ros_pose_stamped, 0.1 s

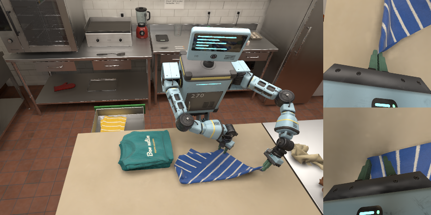R 371 107 834, 1 1 -100, 81 59 1, 35. L 572 299 886, 23 -44 -87, -96 2 -26, 2. Base. Camera 1169 -465 2004, -74 11 -67, 12 99 3
right_pose: {position: {x: 0.3712, y: 0.1071, z: 0.8337}, orientation: {x: 0.455, y: 0.891, z: 0.005, w: 0.002}}
right_gripper: {position: 0.0347}
left_pose: {position: {x: 0.5725, y: 0.2986, z: 0.8861}, orientation: {x: 0.654, y: -0.711, z: 0.248, w: 0.070}}
left_gripper: {position: 0.0020}
base: {forward: 0.0000, left: 0.0000, turn_left: 0.000}

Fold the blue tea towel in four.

right_pose: {position: {x: 0.3739, y: 0.1090, z: 0.8307}, orientation: {x: 0.455, y: 0.891, z: 0.007, w: 0.003}}
right_gripper: {position: 0.0333}
left_pose: {position: {x: 0.5730, y: 0.2988, z: 0.8862}, orientation: {x: 0.654, y: -0.711, z: 0.249, w: 0.069}}
left_gripper: {position: 0.0029}
base: {forward: 0.0001, left: -0.0001, turn_left: 0.000}
